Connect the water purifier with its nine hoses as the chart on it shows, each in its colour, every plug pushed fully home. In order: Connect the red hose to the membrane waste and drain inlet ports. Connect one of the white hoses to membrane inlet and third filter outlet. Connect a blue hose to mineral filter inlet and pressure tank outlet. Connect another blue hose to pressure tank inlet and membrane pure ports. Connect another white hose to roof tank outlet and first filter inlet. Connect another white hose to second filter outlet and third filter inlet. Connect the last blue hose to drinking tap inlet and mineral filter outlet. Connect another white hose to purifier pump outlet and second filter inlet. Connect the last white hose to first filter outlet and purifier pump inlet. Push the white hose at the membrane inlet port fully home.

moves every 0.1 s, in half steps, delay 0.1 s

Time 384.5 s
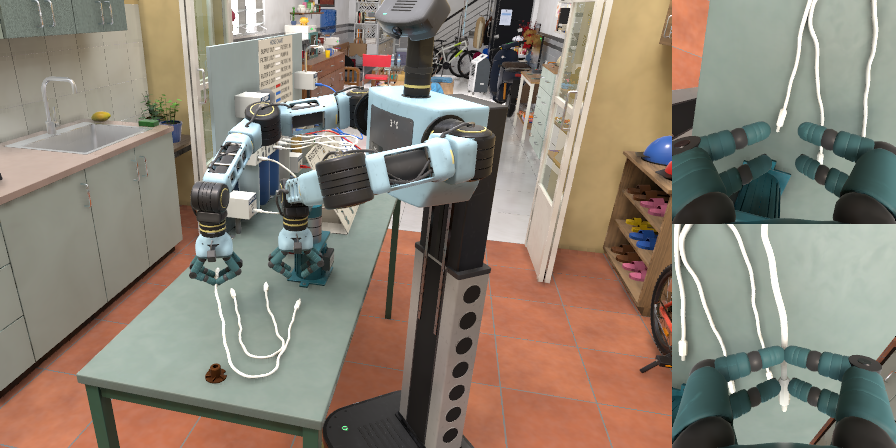C523 R436657515500600499401500484000t519494609i519507609m481511610r481489609e458575584 L482659528501600494401500487022t519519609i519481609m481481609r481519609e510574466

R500506500
R496518499
R491538498
R488558499499502502500
R488580499497502500500e519546472
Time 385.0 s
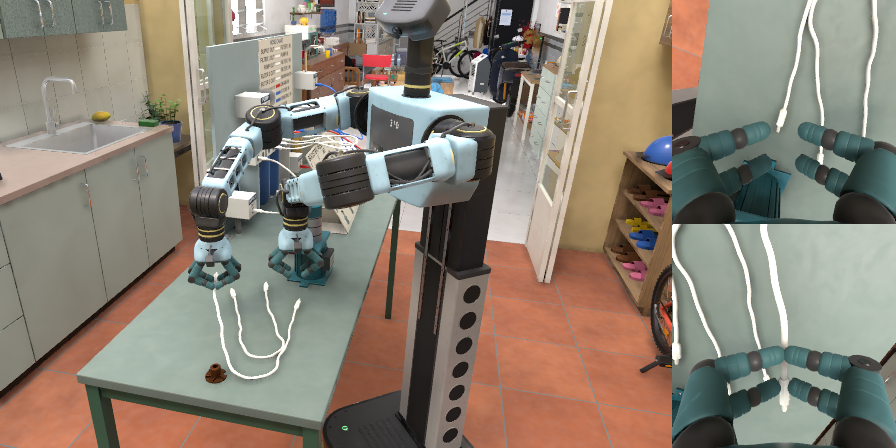C523 R435661515501600499401500484000t519494609i519507609m481511610r481489609e458577583 L482658528501600495401500487022t519519609i519481609m481481609r481519609e510574466

R490592500494500501500 Le499496502
R494590501
R497580500494500501500
R502558501
R502536501496500502500t500502498m500495497r500505497
